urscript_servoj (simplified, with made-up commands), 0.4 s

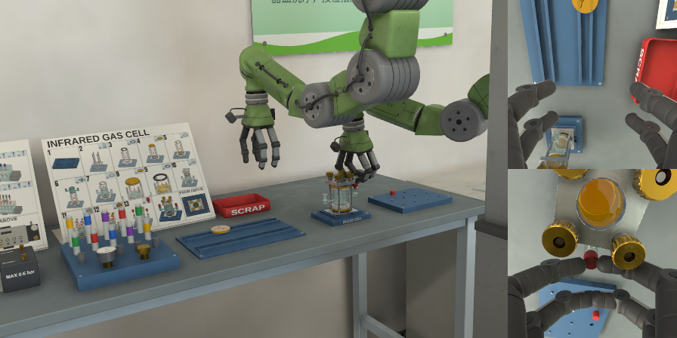R joints -25 9 22 78 118 141 135, 493 -40 92, 3 -12 -99, 97 23 0, 9, tips 17 -13 131, 18 12 132, -18 5 129, -18 -5 129. L joints 4 8 49 56 120 148 -64, 562 232 180, 0 0 -100, 100 -1 0, 74, tips 19 45 146, 18 -45 147, -18 -45 146, -18 45 146. Torso joints 838. Base. Camera -702 881 467, 87 -44 -21, -46 -89 -5
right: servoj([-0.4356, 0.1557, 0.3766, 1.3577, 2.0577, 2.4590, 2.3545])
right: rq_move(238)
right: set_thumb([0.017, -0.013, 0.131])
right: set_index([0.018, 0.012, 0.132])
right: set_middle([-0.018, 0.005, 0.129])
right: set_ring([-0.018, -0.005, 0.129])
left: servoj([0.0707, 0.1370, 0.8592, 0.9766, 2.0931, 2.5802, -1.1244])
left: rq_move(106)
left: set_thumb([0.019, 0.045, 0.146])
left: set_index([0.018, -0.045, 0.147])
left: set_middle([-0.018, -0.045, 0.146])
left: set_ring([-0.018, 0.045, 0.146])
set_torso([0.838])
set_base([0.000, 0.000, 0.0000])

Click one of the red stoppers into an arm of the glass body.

right: servoj([-0.4366, 0.1517, 0.3640, 1.3644, 2.0723, 2.4390, 2.3712])
right: rq_move(255)
right: set_thumb([0.018, 0.002, 0.121])
right: set_index([0.018, -0.010, 0.116])
right: set_middle([-0.018, -0.011, 0.117])
right: set_ring([-0.018, 0.011, 0.117])
left: servoj([0.0706, 0.1376, 0.8582, 0.9765, 2.0937, 2.5796, -1.1239])
left: rq_move(105)
left: set_ring([-0.018, 0.046, 0.146])
set_base([0.000, 0.000, 0.0002])
